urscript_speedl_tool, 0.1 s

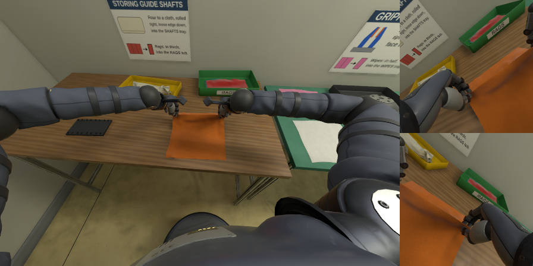R 100 446 447, -7 99 8, 0 -8 100, 0, tips 17 43 122, 21 58 125, 4 56 125, -13 53 122, -27 55 109. L -118 446 461, 8 99 7, -12 8 -99, 0, tips 16 -44 122, 21 -57 125, 4 -54 123, -13 -52 122, -28 -54 109. Base. Head -15 52. Camera 1360, 0 79 61, 100 0 0

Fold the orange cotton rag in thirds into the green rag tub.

speedl(in_tool([0.027, 0.006, -0.123, -0.14, -0.08, -0.02]), a=5) # right
rq_move(255) # right
set_thumb([0.000, 0.000, 0.000]) # right
set_index([0.000, 0.000, 0.000]) # right
set_middle([0.000, 0.000, 0.000]) # right
set_ring([0.000, 0.000, 0.000]) # right
set_little([0.000, 0.000, 0.000]) # right
speedl(in_tool([-0.007, 0.005, -0.133, 0.12, -0.02, 0.01]), a=5) # left
rq_move(255) # left
set_thumb([0.000, 0.000, 0.000]) # left
set_index([0.000, 0.000, 0.000]) # left
set_middle([0.000, 0.000, 0.000]) # left
set_ring([0.000, 0.000, 0.000]) # left
set_little([0.000, 0.000, 0.000]) # left
set_base([0.000, 0.000, 0.00])
set_head([0.00, 0.00])
